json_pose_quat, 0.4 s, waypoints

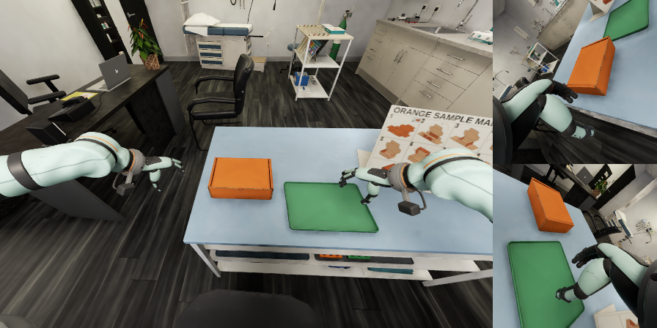R 430 -274 171, 0 0 -100, 82 57 0, 55, tips 13 6 105, 18 73 105, 3 73 105. L 433 266 171, 0 -1 -100, -81 58 0, 60, tips 13 -3 104, 18 -75 106, 3 -76 105. Base. Head 4 40. Camera 150 8 576, 67 6 -74, 8 -100 -1
{"right": {"position": [0.430, -0.274, 0.171], "rotation": [0.001, 0.464, 0.886, -0.002], "gripper": 0.055, "thumb": [0.013, 0.006, 0.105], "index": [0.018, 0.073, 0.105], "middle": [0.003, 0.073, 0.105]}, "left": {"position": [0.433, 0.266, 0.171], "rotation": [0.002, 0.458, -0.889, 0.002], "gripper": 0.060, "thumb": [0.013, -0.003, 0.104], "index": [0.018, -0.075, 0.106], "middle": [0.003, -0.076, 0.105]}, "base": [0.000, 0.000, 0.000], "head": [0.078, 0.691]}

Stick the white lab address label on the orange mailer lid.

{"right": {"rotation": [0.001, 0.464, 0.886, -0.001], "thumb": [0.013, 0.005, 0.105], "index": [0.018, 0.074, 0.106]}, "left": {"position": [0.432, 0.266, 0.171], "rotation": [0.001, 0.458, -0.889, 0.001], "thumb": [0.013, -0.002, 0.104], "index": [0.018, -0.076, 0.106], "middle": [0.003, -0.075, 0.105]}, "base": [0.000, -0.082, -0.008], "head": [0.077, 0.691]}
